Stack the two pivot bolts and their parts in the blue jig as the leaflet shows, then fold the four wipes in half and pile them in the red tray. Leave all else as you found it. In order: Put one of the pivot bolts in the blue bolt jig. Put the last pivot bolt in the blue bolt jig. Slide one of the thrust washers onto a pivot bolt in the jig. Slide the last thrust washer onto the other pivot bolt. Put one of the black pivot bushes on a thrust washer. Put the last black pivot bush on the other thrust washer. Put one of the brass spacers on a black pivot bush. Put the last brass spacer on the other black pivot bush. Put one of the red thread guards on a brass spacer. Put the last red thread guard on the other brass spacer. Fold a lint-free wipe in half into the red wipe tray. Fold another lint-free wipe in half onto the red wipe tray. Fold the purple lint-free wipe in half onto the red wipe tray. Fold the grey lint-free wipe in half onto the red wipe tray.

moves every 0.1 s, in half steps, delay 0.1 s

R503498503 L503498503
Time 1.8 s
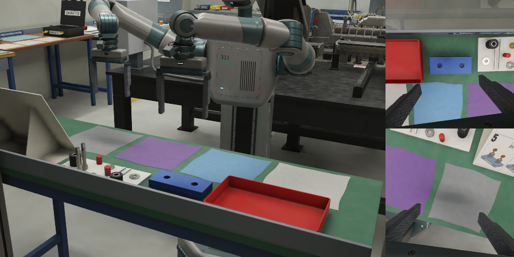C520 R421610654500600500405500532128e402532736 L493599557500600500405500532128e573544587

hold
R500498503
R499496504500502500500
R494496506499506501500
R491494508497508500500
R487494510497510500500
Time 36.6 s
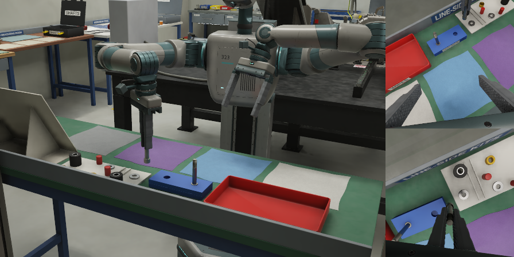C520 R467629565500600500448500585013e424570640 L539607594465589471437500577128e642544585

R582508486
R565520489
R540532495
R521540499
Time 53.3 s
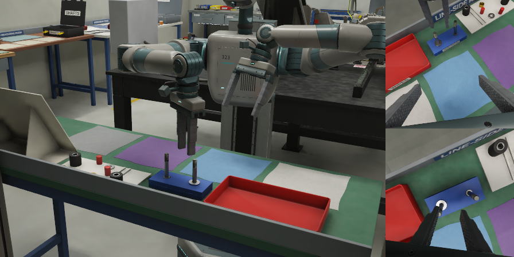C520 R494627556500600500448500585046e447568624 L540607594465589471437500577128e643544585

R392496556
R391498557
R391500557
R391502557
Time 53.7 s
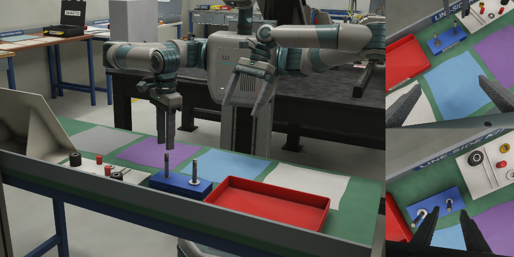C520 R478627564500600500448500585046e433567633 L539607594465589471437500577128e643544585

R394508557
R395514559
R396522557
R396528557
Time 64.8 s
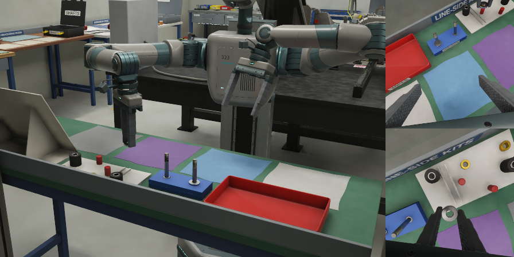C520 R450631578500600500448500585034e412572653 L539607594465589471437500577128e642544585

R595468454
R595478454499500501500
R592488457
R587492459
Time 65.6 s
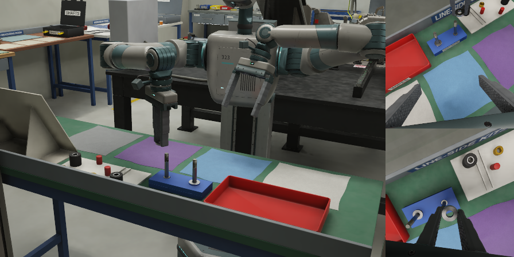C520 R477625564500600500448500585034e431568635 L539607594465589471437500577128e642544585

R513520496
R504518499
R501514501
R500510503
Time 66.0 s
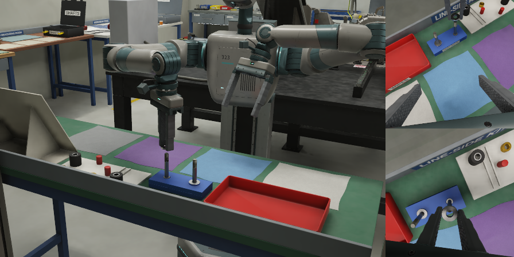C520 R480628562500600500448500586034e433570633 L539607594465589471437500577128e642544585

R500506503
hold
hold
hold
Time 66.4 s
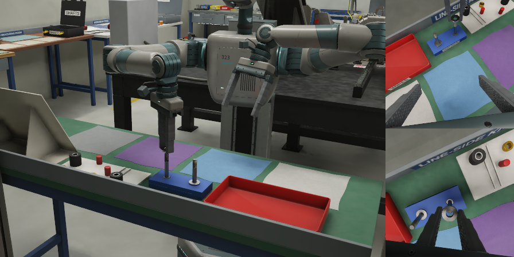C520 R481630562500600500448500585034e433570633 L539607594465589471437500577128e642544585

hold
hold
hold
R499498504
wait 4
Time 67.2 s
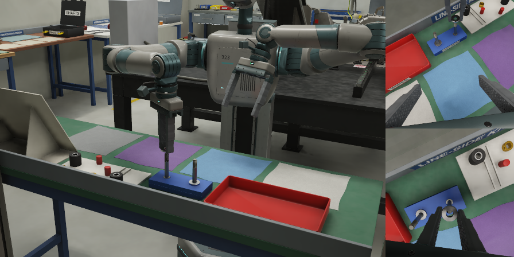C520 R480630563500600500448500585034e433571633 L539607594465589471437500577128e642544585

R501502501
R501506501
R501510501
R501512501
R500512503
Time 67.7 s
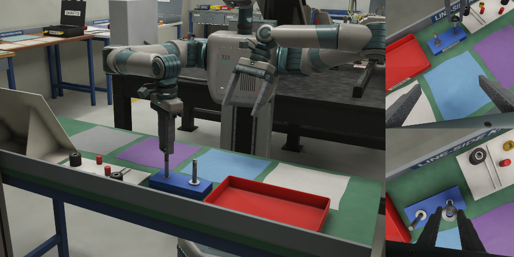C520 R481631562500600500448500585034e433571633 L539607594465589471437500577128e642544585

R500512503
R500512503
R500514503
R499516501
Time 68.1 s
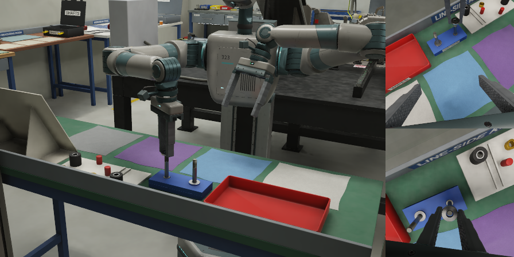C520 R481633563500600500448500585034e433572633 L539607594465589471437500577128e642544585

R499522501
R500526503
R501532501
R501538501
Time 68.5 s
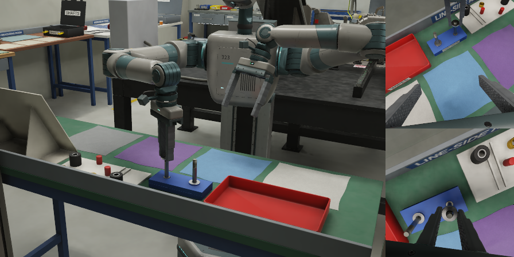C520 R480637562500600500448500585034e432574633 L539607594465589471437500577128e642544585

R500544503
R500548503
R500550503
R500546503
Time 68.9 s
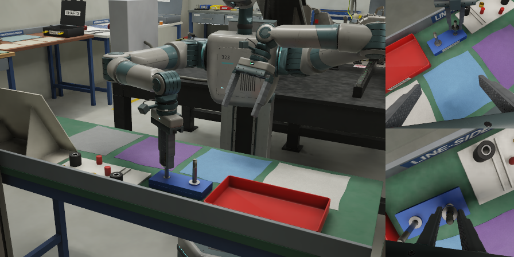C520 R481644562500600500448500585034e432578633 L539607594465589471437500577128e642544585

R500540503
R500532503
R499522501
R500516503
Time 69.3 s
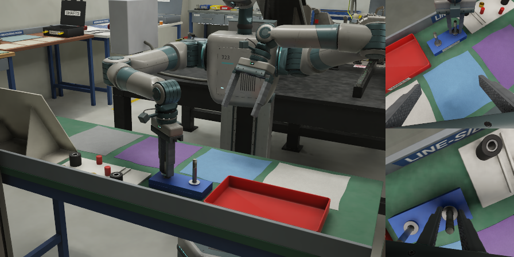C520 R481651562500600500448500585034e432582633 L539607594465589471437500577128e642544585

R500510503
R500508503
hold
hold
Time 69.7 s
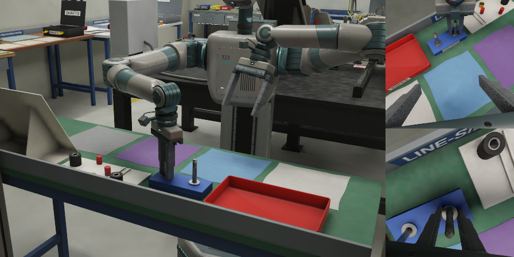C520 R480653563500600500448500585034e432583633 L539607594465589471437500577128e642544585

R501500501
hold
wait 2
R500498503500500500518
hold
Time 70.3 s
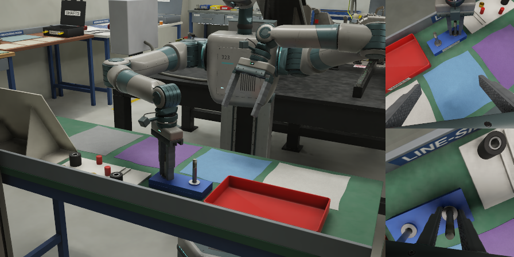C520 R481653562500600500448500585034e432583633 L539607594465589471437500577128e642544585

hold
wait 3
R499490501
R499478501
R499456501
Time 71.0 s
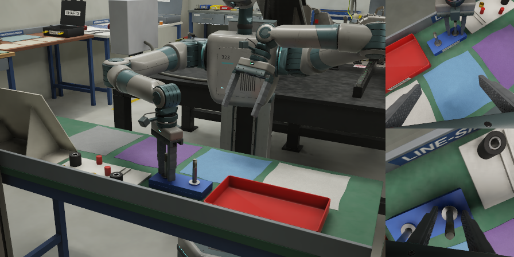C520 R481653563500600500448500585052e432583633 L539607594465589471437500577128e642544585

R500436503
R501414501
R500398503
R493394501e506436500
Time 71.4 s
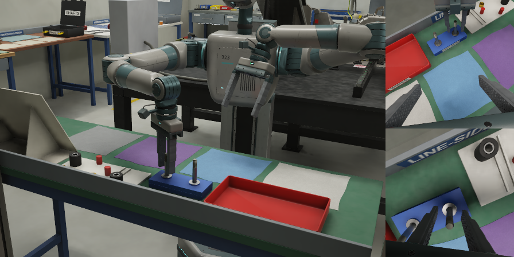C520 R480645562500600500448500585052e432579633 L539607594465589471437500577128e642544585

R480400500e501440504
R453424495500498500500e493456510
R427452491500496500500
R402478487500494500500
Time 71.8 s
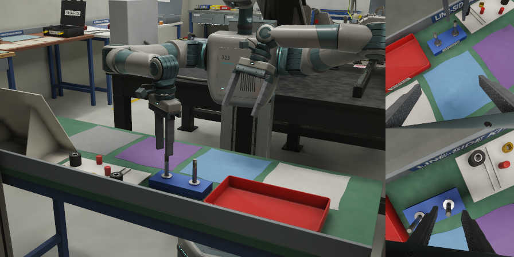C520 R478630562500600500448500585052e432570634 L539607594465589471437500577128e642544585

R387494485500494500500
R380502484500494500500
R377506484500494500500
R383512484500494500500
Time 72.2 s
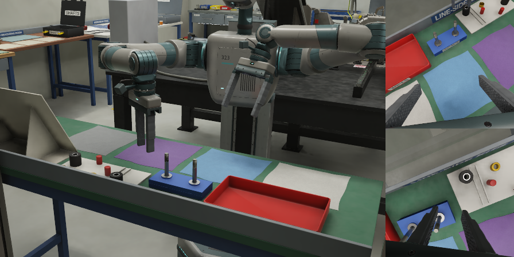C520 R462628559500600500445500584052e428569637 L539607594465589471437500577128e642544585

R393520485500494500500
R417542490
R442562493
R467576498
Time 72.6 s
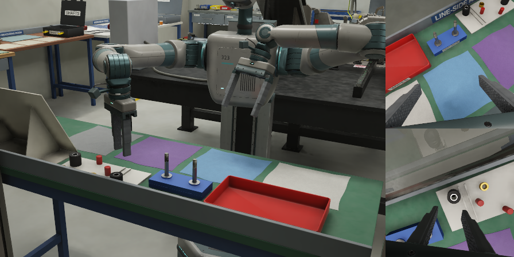C520 R445631557501600500443500582052e425571639 L539607594465589471437500577128e642544585

R484576501
R494564503
R499546501
R501528501
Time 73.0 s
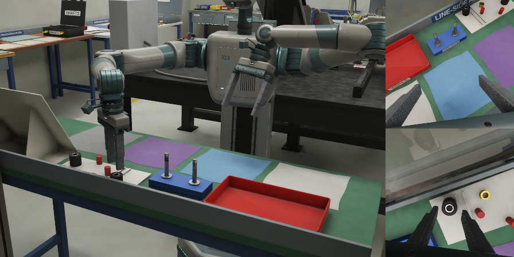C520 R441642556501600500442500582052e424577640 L539607594465589471437500577128e642544585

R501512501
hold
hold
hold
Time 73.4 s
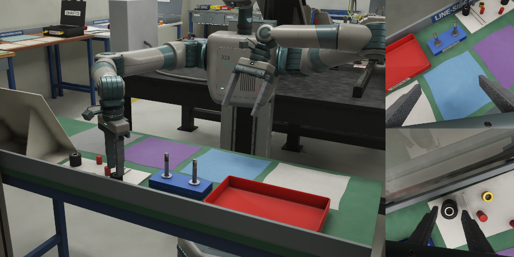C520 R441646556500600500442500582052e424579640 L539607594465589471437500577128e642544585

R501506501
R501512501
R501522501
R501528501
R501534504499500501500
